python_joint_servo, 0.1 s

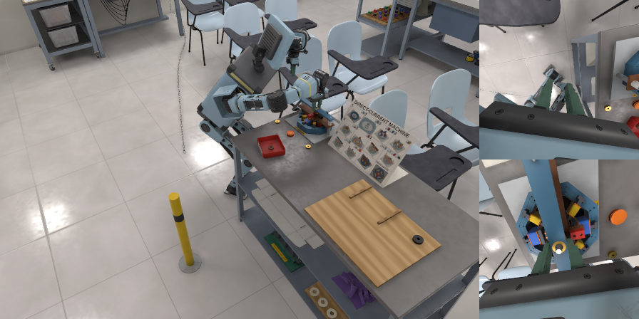R joints 148 15 -94 79 -69 95 98, 551 -45 137, -2 1 -100, -56 -83 0, 30. L joints 156 56 -76 135 131 -103 119, 310 217 184, 0 0 -100, 53 -85 1, 25. Torso joints 252. Base. Camera 956 -1867 1395, -34 66 -67, 91 42 -4
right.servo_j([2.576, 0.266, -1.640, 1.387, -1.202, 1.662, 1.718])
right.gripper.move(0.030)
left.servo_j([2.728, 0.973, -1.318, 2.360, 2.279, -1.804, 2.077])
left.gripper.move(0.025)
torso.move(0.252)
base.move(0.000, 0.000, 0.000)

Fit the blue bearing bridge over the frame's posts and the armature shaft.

right.servo_j([2.568, 0.265, -1.642, 1.389, -1.205, 1.656, 1.718])
right.gripper.move(0.020)
